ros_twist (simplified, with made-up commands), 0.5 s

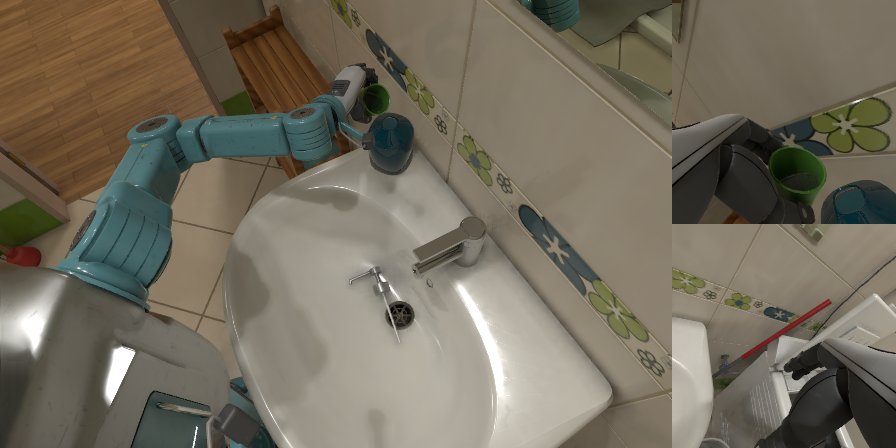R 433 33 1245, 0 0 -100, 100 0 0, 96, tips 15 -12 123, 21 106 124, 4 106 125. L 237 703 1034, 19 48 -86, 8 -88 -47, 48, tips 15 -12 125, 21 -76 125, 4 -75 125. Camera 440 112 1712, -24 41 -88, 95 29 -13

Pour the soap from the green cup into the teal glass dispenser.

right_twist: {linear: {x: 0.000, y: 0.000, z: 0.000}, angular: {x: 0.00, y: 0.00, z: 0.00}}
right_gripper: {position: 0.096}
right_thumb: {thumb_x: 0.000, thumb_y: 0.000, thumb_z: 0.000}
right_index: {index_x: 0.000, index_y: 0.000, index_z: 0.000}
right_middle: {middle_x: 0.000, middle_y: 0.000, middle_z: 0.000}
left_twist: {linear: {x: 0.023, y: -0.010, z: -0.007}, angular: {x: 0.21, y: 0.49, z: 0.02}}
left_gripper: {position: 0.033}
left_thumb: {thumb_x: 0.000, thumb_y: 0.000, thumb_z: 0.000}
left_index: {index_x: 0.000, index_y: 0.000, index_z: 0.000}
left_middle: {middle_x: 0.000, middle_y: 0.000, middle_z: 0.000}
